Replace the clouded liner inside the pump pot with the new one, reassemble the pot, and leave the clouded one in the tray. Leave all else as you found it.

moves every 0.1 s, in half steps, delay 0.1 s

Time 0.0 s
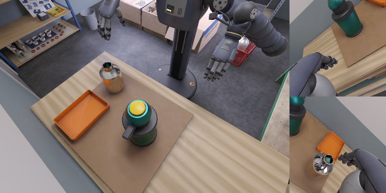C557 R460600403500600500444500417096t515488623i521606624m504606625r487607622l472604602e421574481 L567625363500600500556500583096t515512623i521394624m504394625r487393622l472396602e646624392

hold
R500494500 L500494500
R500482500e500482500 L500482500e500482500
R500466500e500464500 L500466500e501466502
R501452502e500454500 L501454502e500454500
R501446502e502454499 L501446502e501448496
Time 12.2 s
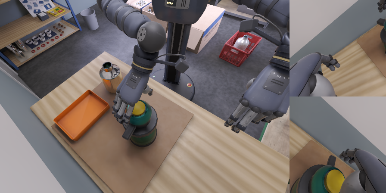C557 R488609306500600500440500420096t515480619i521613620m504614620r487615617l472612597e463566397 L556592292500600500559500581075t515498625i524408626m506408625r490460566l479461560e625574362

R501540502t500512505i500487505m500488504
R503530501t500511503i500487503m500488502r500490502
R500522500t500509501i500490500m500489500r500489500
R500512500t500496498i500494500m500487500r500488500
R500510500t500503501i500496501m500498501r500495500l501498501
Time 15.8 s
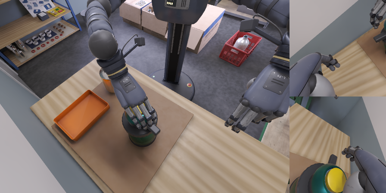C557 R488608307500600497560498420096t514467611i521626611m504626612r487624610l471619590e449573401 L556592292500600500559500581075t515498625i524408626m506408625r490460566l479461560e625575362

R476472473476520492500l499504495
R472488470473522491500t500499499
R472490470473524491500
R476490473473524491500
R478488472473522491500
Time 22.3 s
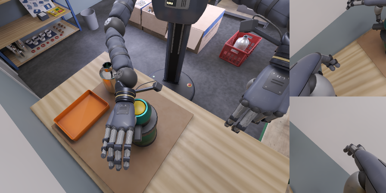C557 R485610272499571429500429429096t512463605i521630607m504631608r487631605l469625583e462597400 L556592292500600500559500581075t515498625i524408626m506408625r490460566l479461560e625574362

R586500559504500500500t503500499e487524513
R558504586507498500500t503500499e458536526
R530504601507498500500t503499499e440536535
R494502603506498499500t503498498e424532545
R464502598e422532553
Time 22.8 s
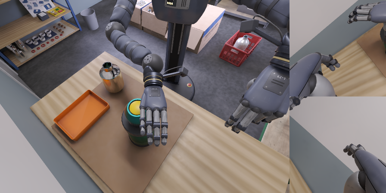C557 R505610289499573432500432427096t514465606i521630607m504631608r487631605l469625583e457604404 L556592292500600500559500581075t515498625i524408626m506408625r490460566l479461560e625575362

R444502577t501497499e428526554
R438500553503500501500e440512547
R459500525
R485500507t499500500
hold
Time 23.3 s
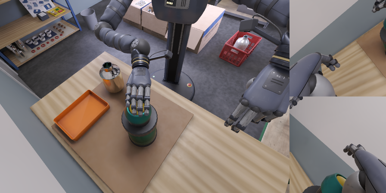C557 R494610307500575433500433425096t516463606i521630607m504631608r487631605l469625583e441609416 L556592292500600500559500580075t515498625i524408626m506408625r490460566l479461560e625574362

Rt498501500
R500496500t499500500
R504470500
R511440498500498500500t500504504i500496504m500496504r500496504l501497504
R514418496506496501500t500511509i500488510m500488510r500488510l503490511
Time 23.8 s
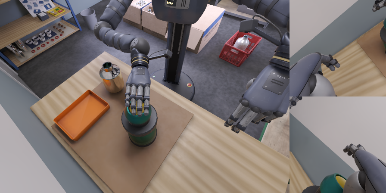C557 R494608307500575434500434425096t515463606i521630607m504631608r487631605l469625583e441608416 L556592292500600500559500581075t515498625i524408626m506408625r490460566l479461560e625574362

R511420495514494503500t501512509m500488510r500488510l502490511
R501450497524492504500t500510507i500489508m500488508r500489508l501490509e494428475
R490484499530490503500t500506504i500495504m500494504l500495504e492438484
R485504498533490503500t500504502i500496502m500496502l500497502
R485512498533490503500t500501501i500497501
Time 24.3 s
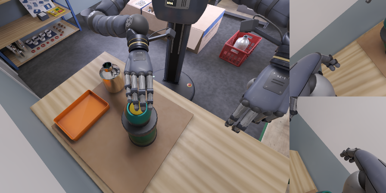C557 R495594306502584446507446416096t515477617i521616618m504616620r488616616l472612596e440592409 L556592292500600500559500581075t515498625i524408626m506408625r490460566l479461560e625575362

R486514497534490505500t500509503i500489504m500494502
R487512499532490506500t500497498i500500501m500500501
R487512499531490504500t500503501i500501500m500499500
R485514498533490503500t500497499i500505498m500503499
R486512497531490504500
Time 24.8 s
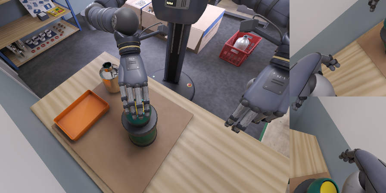C557 R491598307502597475517475405096t515480618i521612621m504613622r488615617l472612597e443583405 L556592292500600500559500581075t515498625i524408626m506408625r490460566l479461560e625575362

R489510497528490504500
R492510498523492502500
R493508500518494503500
R496504500
hold
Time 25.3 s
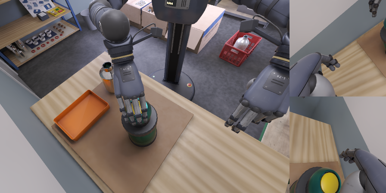C557 R488601307500600499525499403096t515480619i521614620m504614621r488615617l472612597e451576401 L556592292500600500559500581075t515498625i524408626m506408625r490460566l479461560e625575362

R498500501500500500500
hold
R500500500
R500504500
R500524500
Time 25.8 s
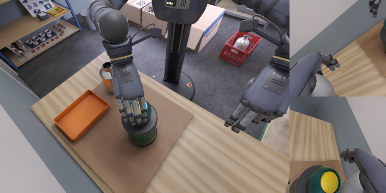C557 R488601307500600500526500403096t515480619i521614620m504614621r488615617l472612597e451576400 L556592292500600500559500581075t515498625i524408626m506408625r490460566l479461560e625575362

R498546501t500504503i500496503m500496503r500495503l500495504
R496556500t500512506i500489506m500488505r500488505l501489508
R496556500t500513505i500487505m500487504r500487504e489526509
R498544501t500514503i500486503m500488502r500489502l501491505
R501530502t500509501i500491501m500488500r500488500l500492504
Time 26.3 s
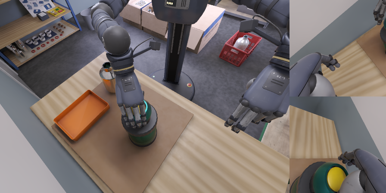C557 R488612307500600500526500403096t515489623i521604625m504604625r488605621l472603603e450582402 L556592292500600500559500581075t515498625i524408626m506408625r490460566l479461560e625575362

R500514500t500493498i500499500m500488500r500488500l500490504
Rt501502501i500495502m500499501r500497500l499499500
Rt501525503i499485503m500496501
R499504503t502545500i499474501m501489500r500501500
R499488503t502549498i499472501m501486500r500495500
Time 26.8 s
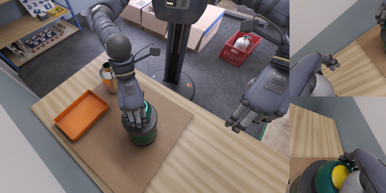C557 R488616307500600500526500403094t515490623i521598626m504598626r488594622l473590609e449584402 L556592292500600500559500581075t515498625i524408626m506408625r490460566l479461560e625575362

R500468500t502549498i499467499m501479498r500492500l500503499
R500440500t502551498i499464498m501478498l500499500
R501420502i499465498r501492501
R501406502i499467498m501480498l500498501
R501402502
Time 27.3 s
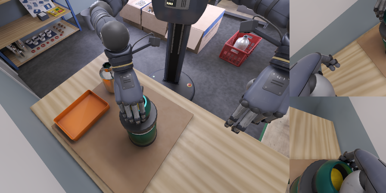C557 R487605307500600500526500403090t515492624i522596625m504597625r487592622l473591608e450578401 L556592292500600500559500581075t515498625i524408626m506408625r490460566l479461560e625575362

R500414500t501555498i499469498m501482499r500495500
R500434500
R500464500
R501488502
hold
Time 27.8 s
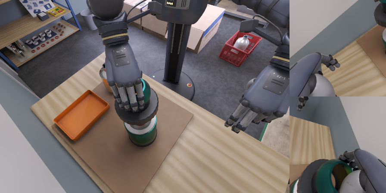C557 R488586307500600500526500403090t515493624i522597625m504597625r487592622l473591609e454567399 L556592292500600500559500581075t515498625i524408626m506408625r490460566l479461560e625575362

R498498501
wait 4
Rt501553498i498467499m500481499r501494500
hold
hold
R500498526e469502515 L475502506500504500500
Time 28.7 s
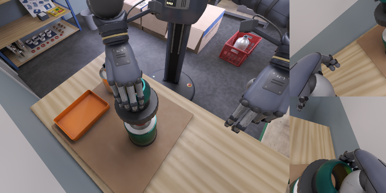C557 R487586307500600500526500403090t515493624i521597625m503597625r488592622l473591609e454567399 L556592292500600500559500581075t515498625i524408626m506408625r490460566l479461560e625575362

R498498553500502500500e445514525 L446506512500510500500
R492498578e433522532 L418508520500514500500
R490498593501502502500e428522543 L402510524500514500500
R493498601 L395512525500516500500
R495502605t500553499m501481499 L395512525500518500500
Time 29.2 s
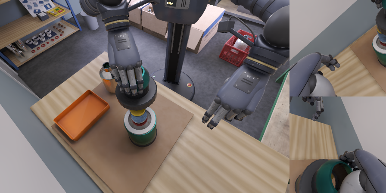C557 R487586322499600499524500403090t515493624i521597625m503597625r487592622l473591609e441571406 L541594296500600500566500575075t515498625i524408626m506408625r490460566l479461560e616575358

R496510604503500501500 L394512524500518500500
R495528598504502502500 L393512525500516500500e424496488
R496556576 L393512525500516500500e422494492
R498580553 L394512523498518501500e420496496
R499596529 L396514522498518501500e420496500
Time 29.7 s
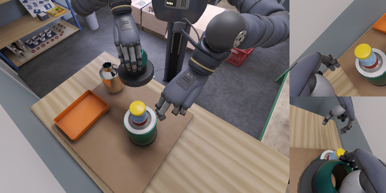C557 R485592348497600500523501403090t515492624i521597625m503597625r488592622l473591609e426578419 L512598302501600501577499563075t515498625i524408626m506408625r490460566l479461560e596575355

R500602512t499553499m502481499 L402512521501516502500
R501606506 L422510518501512502500
R500602504 L440504514498508501500
R499602506e495548526 L469502507498504501500
R501602506e497542525
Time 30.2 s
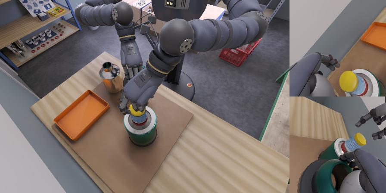C557 R485620352497600501523502403090t514492624i522597625m504597625r488593622l473591609e422593426 L488601307500600501585499552075t515498625i524408626m506408625r490460566l479461560e576574356

R501598506 L503500501
R500592504
R500576504
R499556503t501552499
R501528502
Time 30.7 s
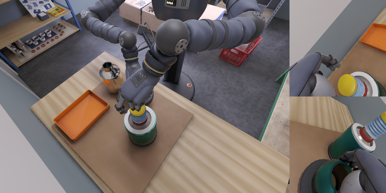C557 R485646353497600501524502403090t514492624i522597625m504597625r488593622l473591609e423605433 L487601307500600500585500552075t515498625i524408626m506408625r490460566l479461560e575574356

R501508502
hold
hold
R500510500 L499520498
R502522499 L501540497t500497500i500503500m500504500
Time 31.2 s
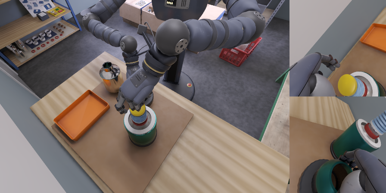C557 R485649353497600501523502403090t514492624i522596625m504597625r488593622l473591609e423607433 L487601308500600500585500552075t515498625i524408626m506408625r490460566l479461560e575574356

R502528499501500502500t502552499m500481499 L501550497t500489500i500511500m500512500
R500524500t501539502i498475500m500485499r501495500 L501548497i500511500m500512500
R500514500t500513503i499492501m500495500r500498500 L500538500t500490500i500511500m500512500
R500506500t500499500i500501500m501501500r500501500l500501500 L501526502499502498500t500492500i500505500m500505500
R500502500t499499499i501502500m501502500r500503500l500502499 L501514502t500500499i500501500m501500500
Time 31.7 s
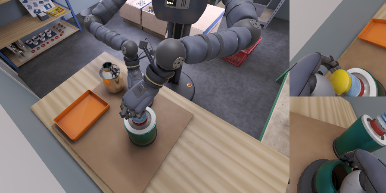C557 R485655353497600501523502403092t514491624i521597625m503597625r488593622l473591609e424609434 L487612307500600500585500552054t515489625i524419626m506420625r490460566l479461560e576580356

R500498500t500498498i500503500m501503500r500504500l500503499 Lt501495499i499502499m500502499r500500498l500500499
R500486500t500497498i500504500m500504500r500504500l500505498 L500508500t501491499i499505499m500505499r500500497l500500497
R500472500t500489494i500516494m500516495r500519496l499517491 L500502500t501489500l501500497
R500456500t498489494i500514494r500519495l499520488 L500490500t501488499i500507500m500506499r500500497
R500446500t500493497m500510496e491470489 L500474500t501488499m500507499r500500497l501499497
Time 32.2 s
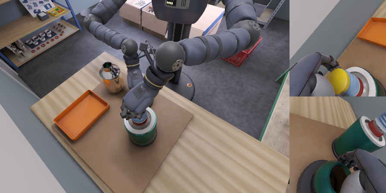C557 R485652353497600501523502403096t514485621i522605624m504605624r487602621l473596606e424608433 L487613307500600500586500551053t515488624i524420625m506421625r490460564l479461557e576581356

R500444500t502499500l499510493 L498454501
R501452502t502501501 L500442500r500500497l500500498
R501470502 L501440502m500506499r500500497l500500498
L501450502
L500470500r500499498l500499498
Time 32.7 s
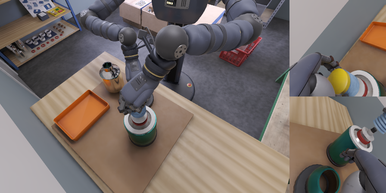C557 R485640353497600501523502403096t515479618i522615619m504615620r487615617l472611597e422602431 L487602307500600500586500551052t515488624i524420626m506422625r490460560l479460554e575575356

hold
hold
Lr499499499l500499499
L504500502
L525500503500498500500
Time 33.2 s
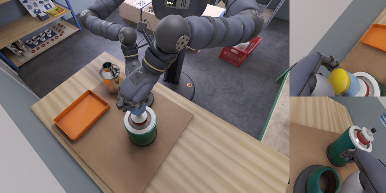C557 R485640353497600501523502403096t515479618i522615619m504615620r487615617l472611597e422602431 L487598307500600500586500551052t515488624i524420626m506422625r490459557l478459552e574573356

L552502503500496500500r500499499e560504491
L580502504501494502500e586512491
R502494499t500498499i499503497m500504497r500504497l500504496 L599504507501492502500e597516493
R500474500t500495497i499504497r500505497 L606512507500492500500
R497448499r500504497 L602524509500492500500
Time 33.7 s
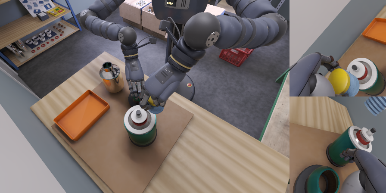C557 R485639353497600501523502403096t515478618i521616617m504617619r487617615l473612597e422602431 L506599308500600500583500556052t515488624i524420626m506422625r490458556l478458551e591576354

R496424498499500498500t499497498i500502499l499504497 L587546507502494499500
R495408496497502495500t500499499 L567572505502496499500
R490408495494508487500 L540594503
R487420494493514478500 L517606501
R485448495490518473500l500501499e482492523 L503608501e513544513
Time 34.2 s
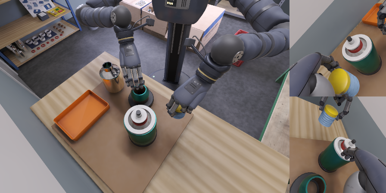C557 R484617352504600498519497402096t515474615i521619616m504619617r487620613l472616594e421594429 L524617310500600500581500559052t515488624i524420626m506422625r490458556l478458551e612586358

R486474497488518470500 L498608501e507540512
R487490499488518470500 L500608500
R489494497488518470500 L501608502
R488496496488518470500 L501600502500498500500
R489496497490518469500 L498590501
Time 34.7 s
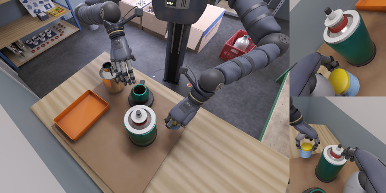C557 R482611350530594485500484401096t515474615i521619616m504619617r487620613l472616594e416597437 L524647310500600500581500559052t515488624i524420626m506422625r490458556l478458551e614598362

R489496497488520470500 L498570501
R489496497488520470500 L500550500
R491496496488518470500 L500532500
R492494498488518470500 L501522502t501491499i499505499m500505499r500499500
R492496498488518470500 L500510500t500497500i500502500m500502500
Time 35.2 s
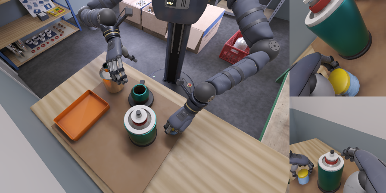C557 R480610349549582470479477405096t515474615i521619616m504619617r487620613l472616594e415604447 L524662310500600500580500560052t515488624i524420626m506422625r490458556l478458551e612606364

R491496496488518470500 L500504500t500501500i500499500m500499500r500501500
R491496496488520470500 L500500500t500502500i500497500m500497500r500501500
R491498496488520470500 L500496500t500503500i500496500m500496500
R493498497488518470500 L500484500t500504500i500496500m500496500
R493498497488518470500 L500468500t500510500i500489500m500488500r500500503l500501501
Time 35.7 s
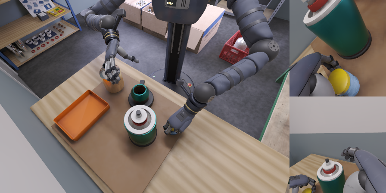C557 R477608347563559450454477414096t515474615i521619616m504619617r487620613l472616594e417614455 L524662310500600500580500560059t515491624i524417626m506418625r490458556l478458551e612607364

R492496498488518470500 L500446500t500508500r500501504l501502505e508472490
R493496497488518470500 L500428500t500505500r500501507
R493498497488520470500e543554516 L500412500l500501503
R493498497488520470500 L502402499r500500504l500500502
R493498497488518470500 L502398499l500500502
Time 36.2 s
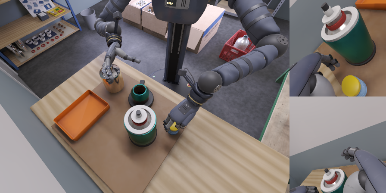C557 R475606346566533433434484426096t515474615i521619616m504619617r487620613l472616594e425628460 L524644310500600500580500560078t515500624i524407625m506407625r490460564l478461556e614600362

R495498496488518470500 L498398501r500500502
R497496495489518471500 L493400500500502500500l500500502
R498496497490518473500 L483404499t500498500i500502500m500502500
R496498498491514478500 L456420497500504500500t500495500e455456481
R496500498492510484500 L429440495500504500500t500498500
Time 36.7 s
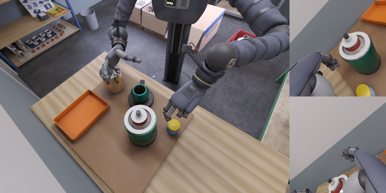C557 R474604344560509421420497439096t515474615i521619616m504619617r487620613l472616594e443643462 L521618309500600500581500559076t515499624i524408625m506408625r490460566l478461559e612589359

L409468493500506500500t500495500i500502500m500502500l501500500
L401490493500506500500t500501500i500501500m500501500
L404502494500506500500
R501500502500500500500 L410502495498506501500
L427502496498504501500t500501500l500500501
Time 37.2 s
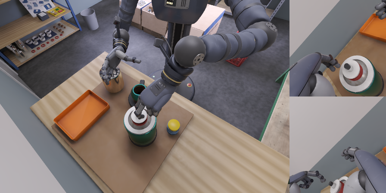C557 R473604344558504419419499442096t515474615i521619616m504619617r487620613l472616594e449646463 L499612308500600500584500555072t515496624i524410625m506410625r490460566l479461559e589582355

L446502496498504501500
L470500497
hold
hold
hold
